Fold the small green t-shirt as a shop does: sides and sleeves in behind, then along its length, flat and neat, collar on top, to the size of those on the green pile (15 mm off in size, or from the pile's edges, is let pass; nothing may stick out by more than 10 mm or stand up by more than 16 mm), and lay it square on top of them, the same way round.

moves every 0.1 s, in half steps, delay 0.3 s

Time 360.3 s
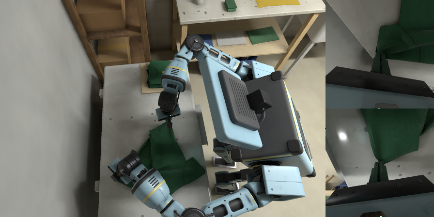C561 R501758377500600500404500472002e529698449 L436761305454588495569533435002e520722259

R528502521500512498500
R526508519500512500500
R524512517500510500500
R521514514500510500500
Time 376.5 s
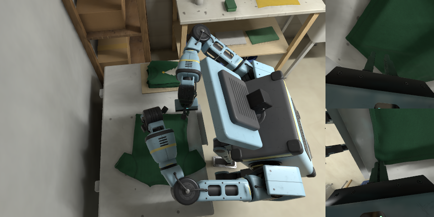C561 R523763388505600500400505495002e537697463 L477752359487598511551517416025e514716285

L536500460494534497500
L538500460494536499500
L538498460494536499500
L538498462494534497500
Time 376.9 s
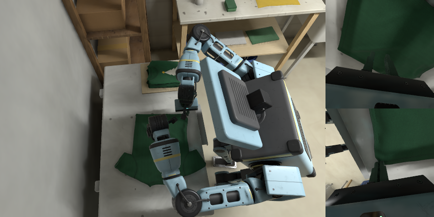C561 R523763388505600500400505495002e537697463 L485751350491599511528513405028e516717275

L540500462494534497500e512496463
L540500464494536499500
L538500466494534499500
L538500468494534497500
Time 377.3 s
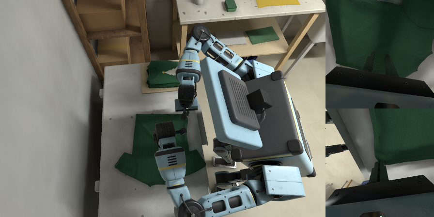C561 R523763388505600500400505495002e537697463 L494751341495599509501509400028e518718267

L537498472494534497500e513486471
L539500476494534499500e512478477
L537500478494534499500e512482477
L536500480494534497500e507496487
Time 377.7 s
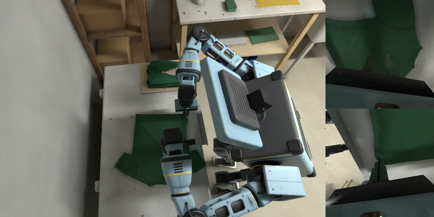C561 R523763388506600500400506495002e537697463 L504751333498600506471505404028e521717258

R500500500 L534498483494534497500e505496492
L534502487494534499503e505492490
L533500491496534500500e507488491
L533500493498534500500
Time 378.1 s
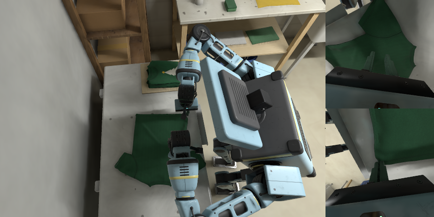C561 R523763388505600500400505495002e538697463 L511751329499600502449502414028e523715254

L533502495500534500500
L530508497500534500500
L530506497500534500500
L530508497498534498500
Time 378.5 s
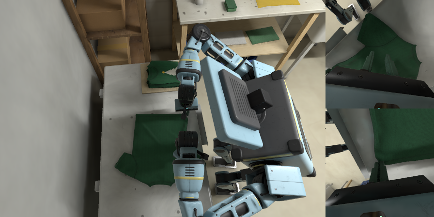C561 R523763388505600500400505495002e538697463 L518751327499600500428500430031e524713252

L530510499498532500500
L528510499500532500500
L528510499500532500500
L528512499500532500503
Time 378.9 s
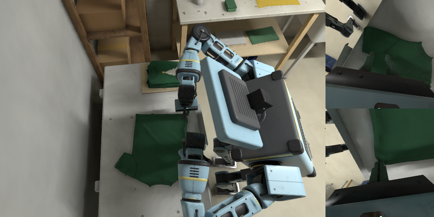C561 R523763388505600500400505495002e537697463 L525753327500600500413500451031e524715252

L530512501500532500500
L530512501500532500500
L528512501500530498500
L524512501500528498500
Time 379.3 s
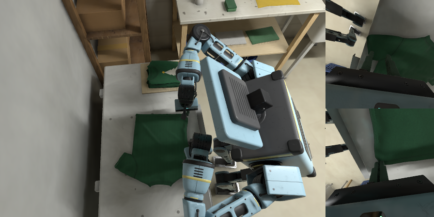C561 R523763388505600500400505495002e537697463 L531755327499600500403499474034e524717252

L516508502500518500500
hold
hold
hold
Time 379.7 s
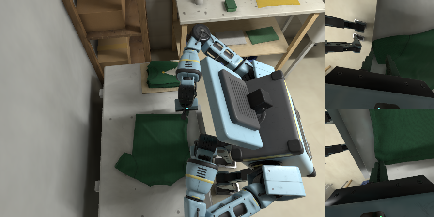C561 R523763388505600500400505495002e537697463 L537758327500600500400500497034e523720253

L506508497500502500500
L515518496
L517522496e501508494
L515522496e501508494
L508522497e501512494
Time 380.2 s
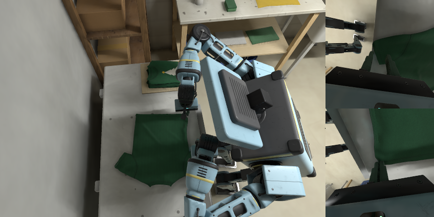C561 R523763388505600500400505495002e537697463 L538759327500600500400500498034e523720253

L504520498e502508498
L502518500e500510498
L500514500
L500510500
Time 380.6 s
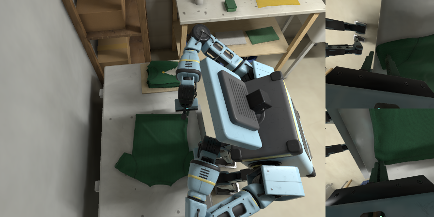C561 R523763388505600500400505495002e538698463 L541764326500600500400500498034e523722252

L498506500500500500495
L498504500
L496502500500500500496
L494502499
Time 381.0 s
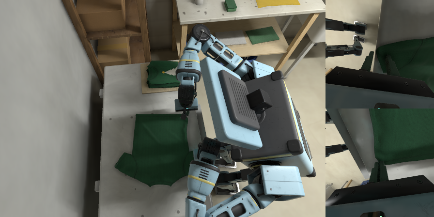C561 R523763388505600500400505495002e537697463 L541767326500600500400500498034e523724252

L494500499500500500494
L496500500
L496500500500500500496
L494502499
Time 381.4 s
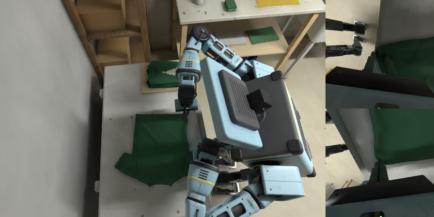C561 R523763388505600500400505495002e538697463 L540768326500600500400500498025e524725252

L494502499500500500496
L496500500
L496500502500500500497
L494500501
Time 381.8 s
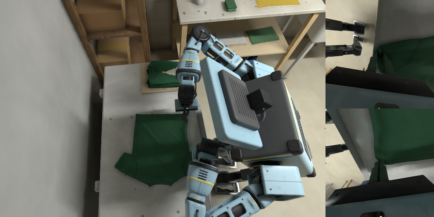C561 R523763388505600500400505495002e538697463 L539768326500600500400500498016e524725251

L494502499500500500495
hold
L498500500
hold
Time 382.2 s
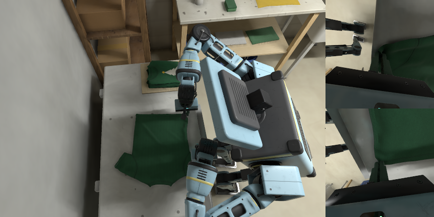C561 R523763388505600500400505495002e538697463 L538768326500600500400500498008e524725251

L498502500
hold
hold
R500496504500502500500 L498484500
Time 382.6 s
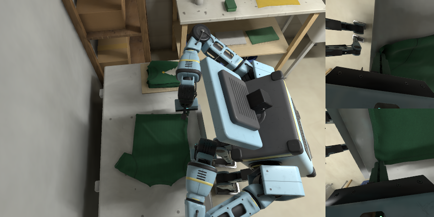C561 R523763388505600500400505495002e538697463 L537768326500600500400500498003e524725251

R497492508500506500500 L496466500
R495486506 L494460501
R494484501 L490462501
R490484501500500496500 L482464500500500498500
R488484501501500494500 L478466500501500494500
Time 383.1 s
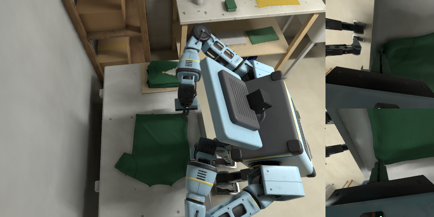C561 R523762389505600500400505497002e538697463 L537764326500600500400500498003e524723251

R486484501499500490500 L474468499499500492500e505472494
R486486499499500488500e496500498 L472470499499500492500e509462495
R484488500501500488500 L468472499501500490500e506472497
R482488500501500488500 L464476498501500490500
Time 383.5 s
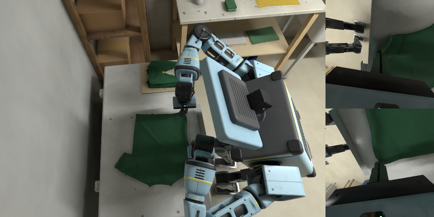C561 R521758389508600500400508498002e538696463 L533756326502600500400502498003e524719251

R478490500499500488500e495500493 L462478500499500490500e500484504
R478492500499500488500e490504485 L460480502499500492500e499474506
R478492500501500488500 L458484500499500492500e499484506
R476494499501500488500 L456488497501500490500e495498512
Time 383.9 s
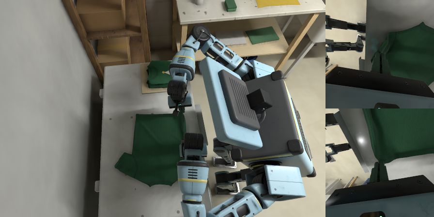C561 R517755389517599500401517498002e537697461 L526749325510600500400510498003e525713250

R476496499501500488500 L456492499501500490500e497490510
R476498501501500488500 L456494499499500492500e497484514
R476500501499500488500 L454496499499500492500e494490515
R476502499499500488500 L454502499501500490500e494486519
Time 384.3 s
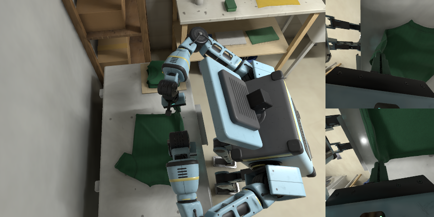C561 R512753389526597500403526498002e534697457 L517745325517599500402517498003e525710252

R476504499501500488500 L454506499501500490500e494484521
R476504499501500488500 L456506499501500492500e492494521
R476506499499500488500 L458510500499500492500e490502523
R478508500499500488500 L460516500499500492500e487504527
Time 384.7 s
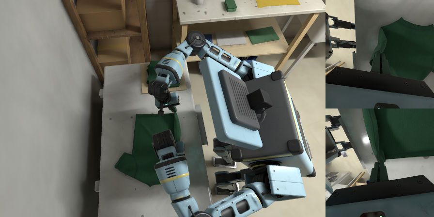C561 R507754389535594500407535498002e531700453 L507745325525597500403525498003e524707256

R478510502501500488500 L462518500501500490500e492498523
R480512500501500488500 L464520500501500490500e491498525
R484512500499500488500 L466522500499500492500e489508527
R486512501499500488500 L470526499499500492500
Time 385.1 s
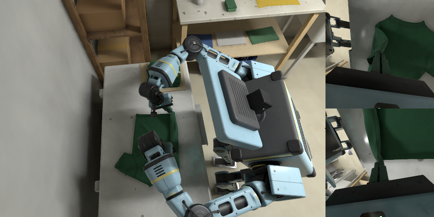C561 R502755389544590500410544498002e527703448 L497747325532595500405532498003e522707261

R486514501501500488500 L474528499501500490500
R488514499501500488500 L478528500501500490500
R492516501501500488500 L482532500499500492500
R492518501499500490500e492510479 L486532501499500492500
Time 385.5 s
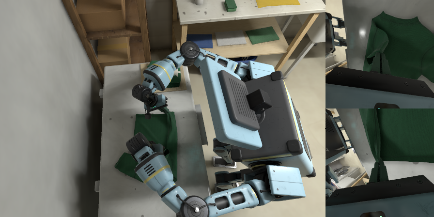C561 R498758389553585500415553498002e524707443 L490752325539592500408539498003e519709267

R494518499499500492500e494504481 L492532501501500494500
R496516500e495502487 L494530499
Re499496494 L498520500
hold
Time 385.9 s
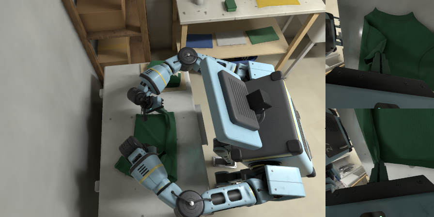C561 R495761389560580501420560499002e522711438 L486759325546589501411546498003e517714272

L500500500
L500500500500500498500
L500500500
hold
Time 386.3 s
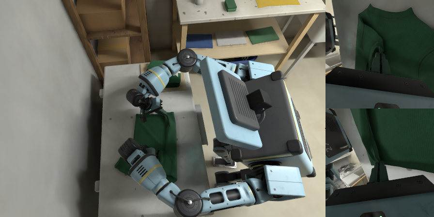C561 R495763389561579501421561498002e522710436 L485763325546589501411546498003e516716272

hold
R496500500 L496500500
R492502499 L492500499
R492504499 L490502499
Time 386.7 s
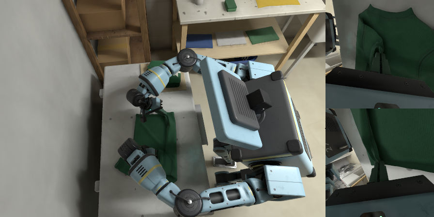C561 R495763389561579501421561498002e522710436 L485763325547588501412547498003e516716273

R494506501500500500507 L492504501500500500510
R494504501 L494504499500500500507
R494500499500500500510 L496502500500500500508
R494498499502500504500 L496500500500500504500
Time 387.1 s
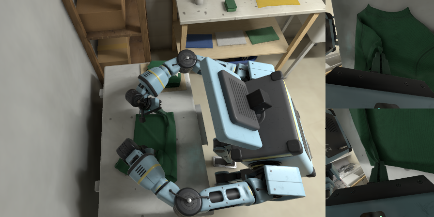C561 R494764389561579501421561498002e521711435 L483763325547588501412547498003e516716274

R494498499501500508503 L494498499499500508505
R492498501499500510500 L490498501499500512500
R488498501499500512500 L486498501501500514500
R482498500500500516500 L480498500500500516500
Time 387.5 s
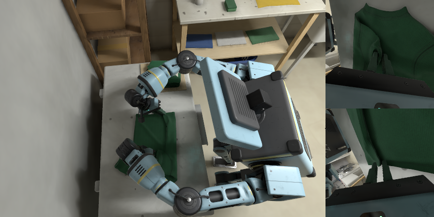C561 R492764389560580501420560499018e521711434 L482764325545589501411545498018e516716274

R478496498500500518500 L476496499500500516500
R476496499500500518500 L474494499500500518500
R474494499500500518500 L472492499500500518500
R472488499500500520500 L470488499500500518500
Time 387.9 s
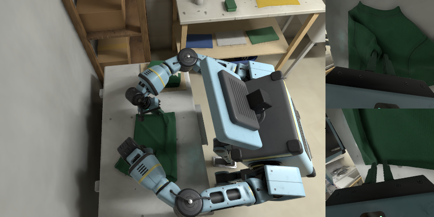C561 R489763389551586501414551498018e522709436 L478763325535594501406535498018e516715273

R472484499500500522500 L472482501498500518500e504480502
R474478499500500522500 L476476501500500518500e504476498
R478476500500500522500 L480474500500500518500e507476493
R486484501 L488486499
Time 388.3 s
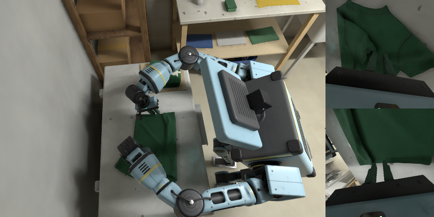C561 R483761389538593501407538498018e523706436 L472761324522597501403522498018e517713272

R494494501500500504500 L496494500500500504500
R498500500
hold
L500498500
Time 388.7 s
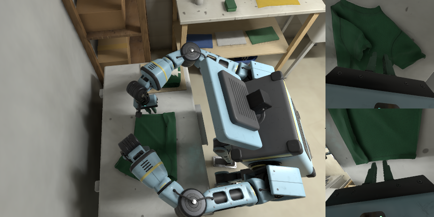C561 R479757389526597501403526498018e524702438 L469757324512599500401512498018e518708272

hold
R496500500500500502503 L494500499500500500503
R488500501500500504500 L484498498500500504500
R480500500499500506500 L474496497499500508500
R474502499499500508500 L466496496501500508500
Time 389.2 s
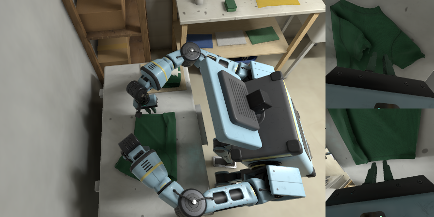C561 R479757389526597501403526498018e524702438 L469757324512599500401512498018e518708272

R470502499501500510500 L460498496501500510504
R468500499501500512500 L456498493499500512500
R466500498501500512504 L454498493499500512500
R466500498499500512500 L452498495501500512500
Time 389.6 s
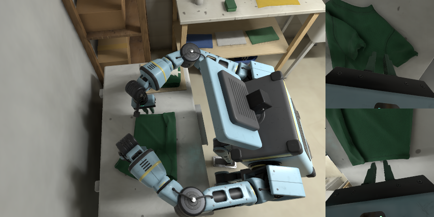C561 R475757389522598500402522498021e524702437 L463756324508600500400508498021e517708274

R466502498499500514500 L452500493501500514504
R468502499501500514500 L452502493499500514500
R470504499501500510504 L452504493499500512500
R472510499499500508500 L454506495501500510500e497504528
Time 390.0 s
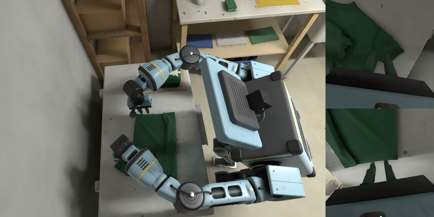C561 R467757389513599500401513498025e523702434 L453755322499600500400499498025e516709278

R474518499499500506500 L458510494501500510505e498504522
R476520499499500506500 L464512494499500510500e498506520
R482518498499500506504 L469516493499500508500
R486516499499500506500 L472512495499500508500
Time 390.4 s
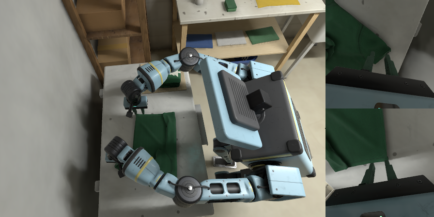C561 R461758388505600500400505498029e522703431 L443756321490600500401490498029e515710284

R490512501 L482508498499500506500
L492502499
L498500500500500500503
hold
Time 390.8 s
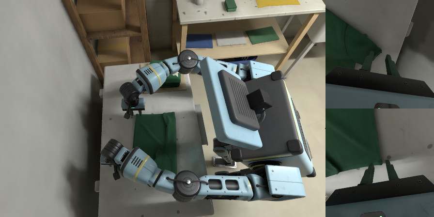C561 R456762388501600500400501498033e521706430 L436759319484599500401484498034e515712288

L500500500
hold
hold
hold
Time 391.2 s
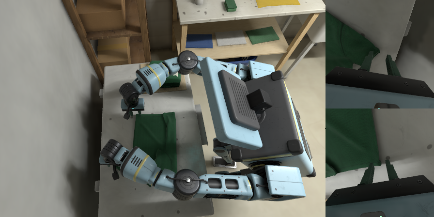C561 R456763388500600500400500498033e521706429 L435760319483599500401483498037e515713289

R502506500 L500508500500500496500
R504512498 L500518500501500494500
R504514500 L502524502
R504512500 L502522500500500498500
R502512500 L500516498
R502512500 L500514500
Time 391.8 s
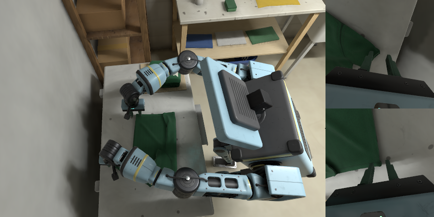C561 R456764388500600500400500498033e521707430 L435761319485599500401485498037e515714292

R500510500 L500514500
R500506498500500500497 L500510500500500500495
R502504498 L502506500
R504504500502500500497 L504506500500500500492
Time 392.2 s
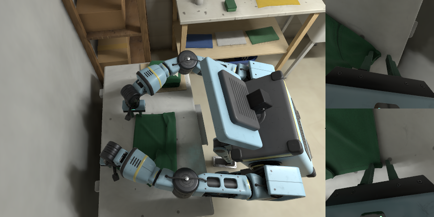C561 R457767388500600500400500498033e521708431 L435765319486599500401486498037e514716291

R504502500 L506506501
R504502500500500500497 L506506501500500500495
R506504501 L504506500
R506502501500500500497 L504506500500500500495
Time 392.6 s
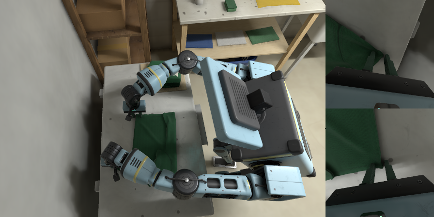C561 R457767388500600500400500498027e521708431 L436766319486599500401486498027e514716290

R504502500 L506506501
R504504500500500500497 L506506501500500500495
R504502500 L504506498
R504502500500500500497 L504504498500500500497
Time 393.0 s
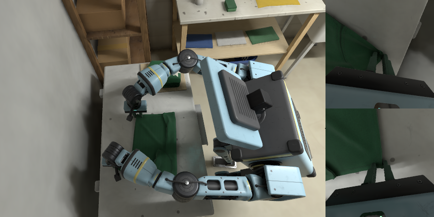C561 R459767388500600500400500498021e522707433 L437767319486599500401486498016e514716287

R504504500 L506506501
R504502500500500500497 L506506501500500500495
R504502500
R502504500500500500497 L502506498
